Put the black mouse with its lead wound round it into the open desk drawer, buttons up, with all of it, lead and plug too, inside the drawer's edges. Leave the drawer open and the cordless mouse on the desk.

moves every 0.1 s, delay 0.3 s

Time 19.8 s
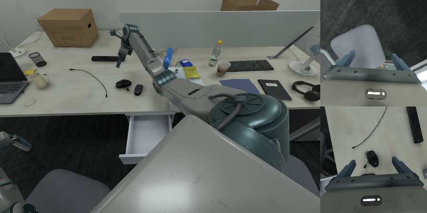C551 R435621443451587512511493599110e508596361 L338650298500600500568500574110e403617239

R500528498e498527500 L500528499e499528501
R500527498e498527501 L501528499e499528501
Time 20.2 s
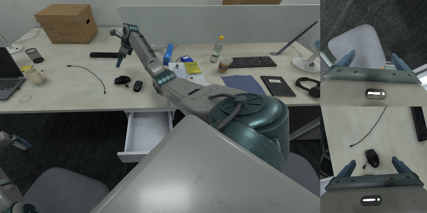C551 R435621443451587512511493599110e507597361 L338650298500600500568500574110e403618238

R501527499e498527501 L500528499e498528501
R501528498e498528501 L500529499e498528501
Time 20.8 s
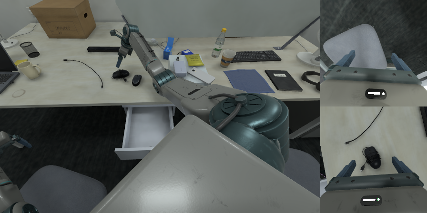C551 R435621443451587512511493599110e507595361 L338650298500600500568500574110e403617239

R500509499 L500510499
hold
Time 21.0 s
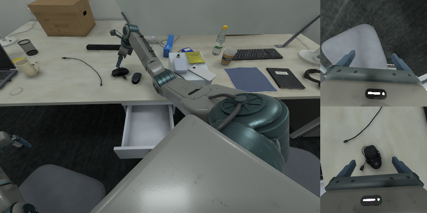C551 R435620443451587512511493599110e507595361 L338649298500600500568500574110e403617239

R501500498
L501500498
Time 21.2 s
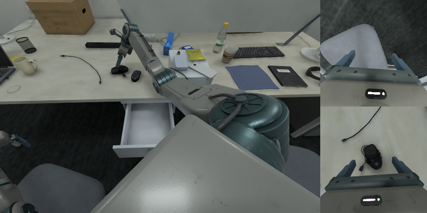C551 R435619443451587512511493599110e507595361 L338648298500600500568500574110e402617239

hold
hold
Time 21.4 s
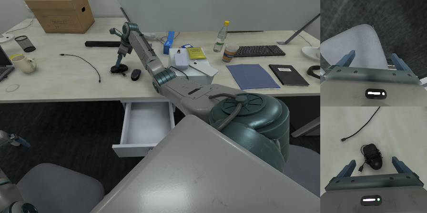C551 R435619443451587512511493599110e507595361 L338648298500600500568500574110e402616239

hold
R496506499500499500500
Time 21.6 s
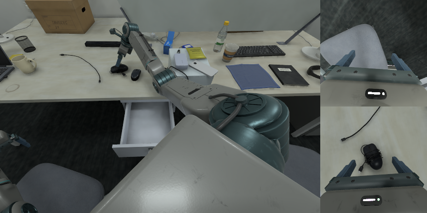C551 R435619443451587512511493599110e507595361 L338648298500600500568500574110e402617239

R492513499
R486523500500498500500
R482530500
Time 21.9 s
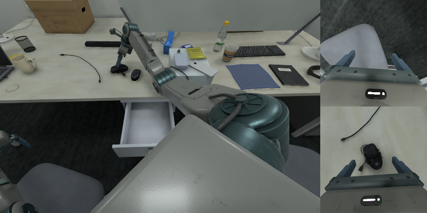C551 R435619443451587512511493599110e507595361 L338648298500600500568500574110e402617239

R480533501
R481533501500499500500
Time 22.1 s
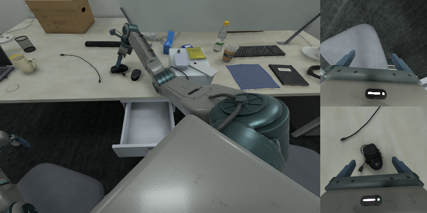C551 R434621443451587511510493599110e506595361 L338648298500600500568500574110e402617239

R484528501
R487521501
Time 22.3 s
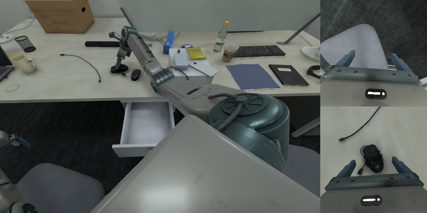C551 R432624443451587511510493599110e504594360 L338648298500600500568500574110e402617239

R492513500
hold
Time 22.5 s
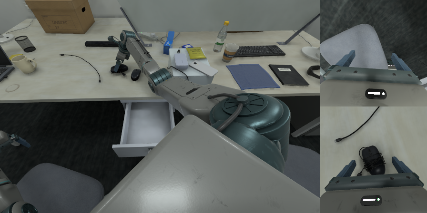C551 R429629443451587510509493599110e502593360 L338648298500600500568500574110e402617239

hold
R500499498500500500460
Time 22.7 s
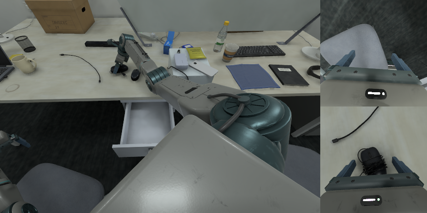C551 R426635444451587510508493599110e500591360 L338648298500600500568500574110e402617239

R501499498500500500460
R501499498500500500460
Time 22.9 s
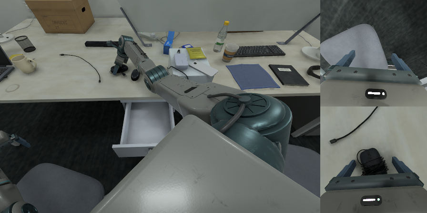C551 R425636444451587510508493599110e498590360 L338648298500600500568500574110e402617239

hold
R501498498500500501460
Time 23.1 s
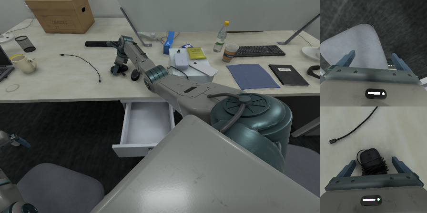C551 R425637444451587510508493599110e498589360 L338648298500600500568500574110e402617239

R501498499500500501460
R501498499500500500490
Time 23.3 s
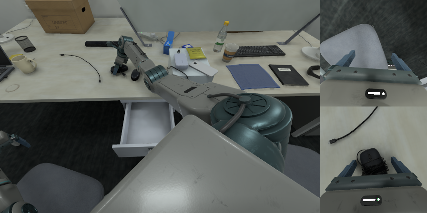C551 R425637444451587510508493599094e498589360 L338648298500600500568500574110e402617239

R501498499500500500490
R500498498501500500490
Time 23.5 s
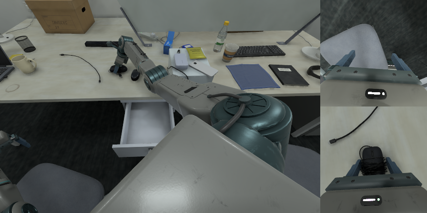C551 R425637444451586510508493599074e498590360 L338648298500600500568500574110e402617239

hold
R500497498
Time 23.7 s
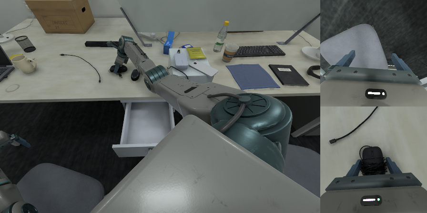C551 R425637444451586510508493599074e498590360 L338648298500600500568500574110e402617239

R501491497500500500500
R502483496
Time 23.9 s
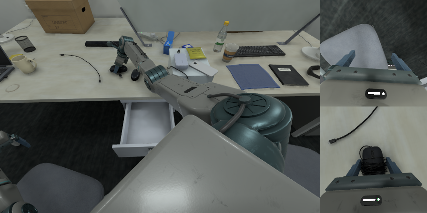C551 R425637444451586510508493599074e498589360 L338648298500600500568500574110e402617239

R504473494
R505466492
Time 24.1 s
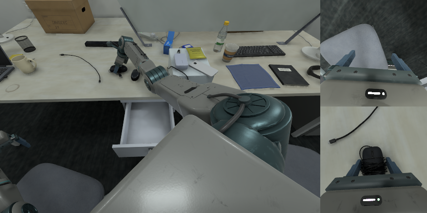C551 R425637444451586510508493599074e499590360 L338648298500600500568500574110e402617239

R505464492
R504468492
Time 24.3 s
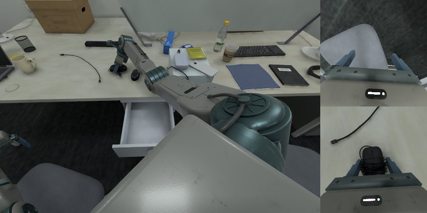C551 R425634444451586510508493599074e499590360 L338648298500600500568500574110e402617239

R503477494
hold
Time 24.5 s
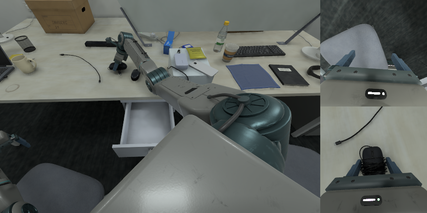C551 R426631443451586510508493599074e500592360 L338648298500600500568500574110e402617239

hold
hold
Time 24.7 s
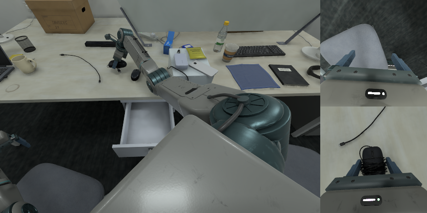C551 R426625442451586510508493599074e501592360 L338648298500600500568500574110e402617239

hold
R503496491500499500500
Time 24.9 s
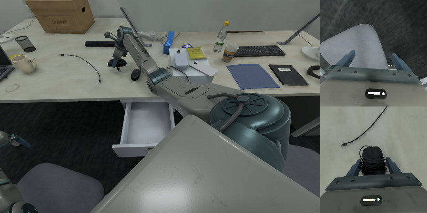C551 R427623441451586510508493599074e501593360 L338648298500600500568500574110e402617239

R506494482500498500500
R511493467500496499500
R516493454501494499500
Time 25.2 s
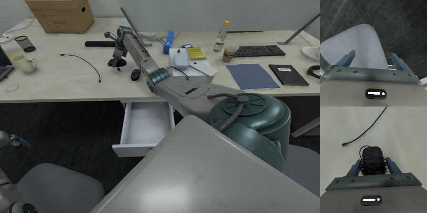C551 R427623441451586510508493599074e501593360 L338648298500600500568500574110e402617239

R521494443501492498500
R525495435501491498500
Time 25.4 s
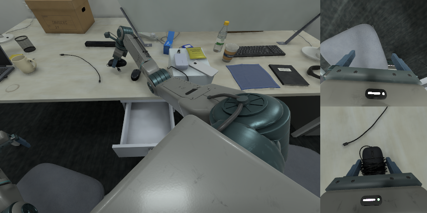C551 R427623440451586510508493599074e502594359 L338648298500600500568500574110e402617239

R527496431501491499500
R528497429501491499500
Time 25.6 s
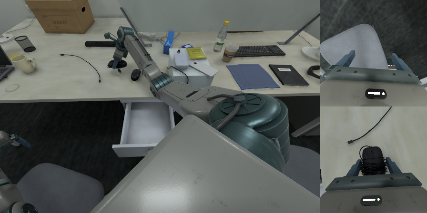C551 R429622434451587509505493600074e505600357 L338648298500600500568500574110e402617239

R529499429501491499500
R530500430501490499500
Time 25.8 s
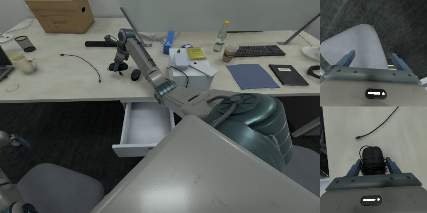C551 R433621425451587508501491600074e510608354 L338648298500600500568500574110e402617239

R532503431501490499500
R533505431501490500500
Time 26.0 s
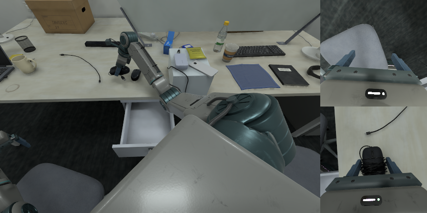C551 R437621415451587507497491599074e516614350 L338648298500600500568500574110e402617239

R535508432500491500500
R536510433500491500500
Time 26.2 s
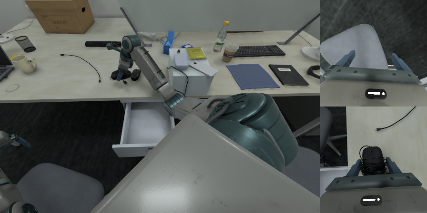C551 R440621407452587506493490599074e523620347 L338648298500600500568500574110e402617239

R536513435500491500500
R537517436500490500500
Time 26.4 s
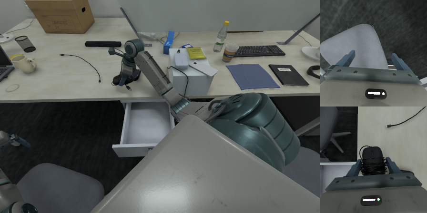C551 R446622394452587503487489599074e530624343 L338648298500600500568500574110e402617239

R537524439499490500500
R537531443498490499500
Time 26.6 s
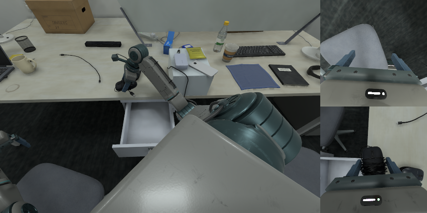C551 R452623384451587502483489598074e538628340 L338648298500600500568500574110e402617239

R537539449498491499500
R536545454497491499500
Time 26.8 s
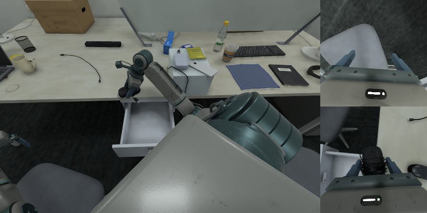C551 R457626375451587500478488597074e547630336 L338648298500600500568500574110e402617239

R534551460497491500500
R531555464497491500500
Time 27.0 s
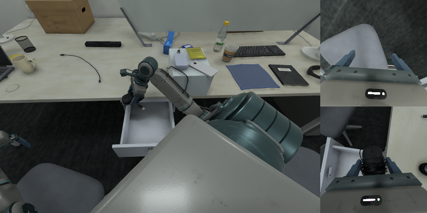C551 R463630366451587497473489596074e556632332 L338648298500600500568500574110e402617239

R525558469497492501500
R517559474497493502500
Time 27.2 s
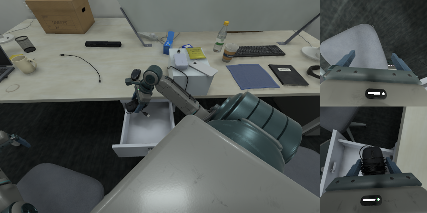C551 R468637359452588493468490594074e566632327 L338648298500600500568500574110e402617239

R504554480498495502500
R492546486
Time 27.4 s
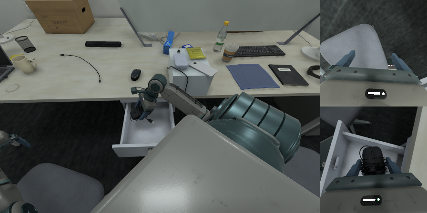C551 R473645353453587490464491593074e574632322 L338648298500600500568500574110e402617239

R485537490
R484529493
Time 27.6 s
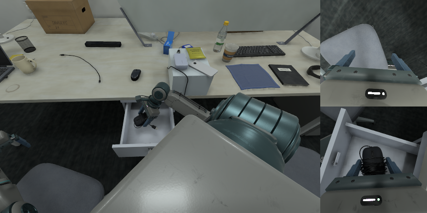C551 R476654349452587486460493591074e579633316 L338648299500600500568500574110e402617239

R489519495
hold
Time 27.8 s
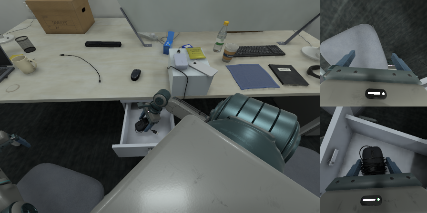C551 R477661347452586484458493591074e579636310 L338648299500600500568500574110e402617239

hold
hold
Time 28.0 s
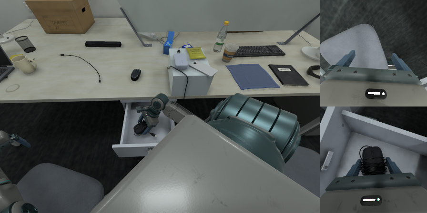C551 R474668345452586484458493590074e574639305 L338648299500600500568500574110e402616239

hold
hold
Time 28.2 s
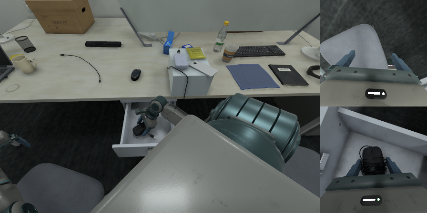C551 R472670345452586484458493590074e572641303 L338648299500600500568500574110e402617239

hold
R500499500
hold
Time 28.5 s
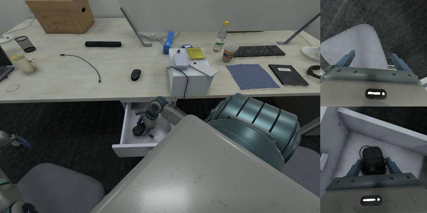C551 R472671345452586484458493590074e572641303 L338648299500600500568500574110e402617239

hold
R500498500
R500498500
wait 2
R500500499
R500502499
R500504499
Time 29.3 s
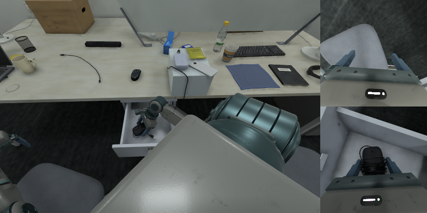C551 R472671345452586484458493590074e572641303 L338648299500600500568500574110e402617239

R501506499
R501506499
R501507499
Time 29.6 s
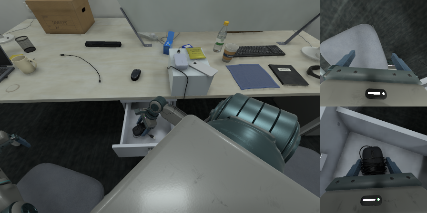C551 R472671345452586484458493590074e572641303 L338648299500600500568500574110e402617239

R500506499
R500506500
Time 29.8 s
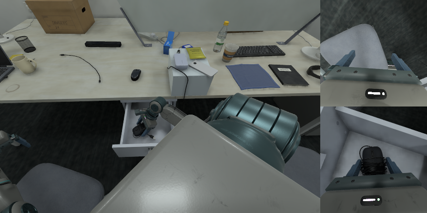C551 R472672345452586484458493590074e572641303 L338648299500600500568500574110e402617239

R500506500
R500507500
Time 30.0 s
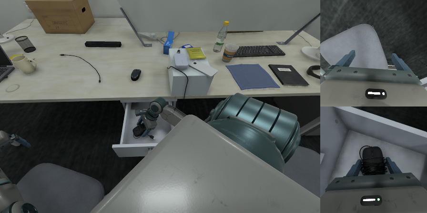C551 R472673345452586484458493590074e572641302 L338648299500600500568500574110e402617239

R500498499
hold
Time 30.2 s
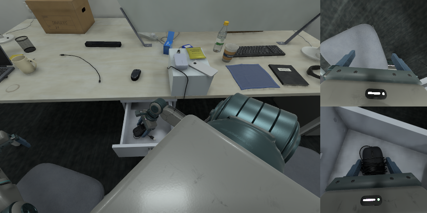C551 R472675345452586484458493590074e571642302 L338648299500600500568500574110e402617239

hold
hold
